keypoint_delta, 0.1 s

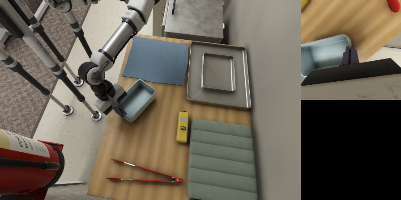R -114 668 243, 32 91 -27, -64 0 -77, 3. Camera 717, 0 91 41, 100 0 0

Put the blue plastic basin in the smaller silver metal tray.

R503483502498500496504500503
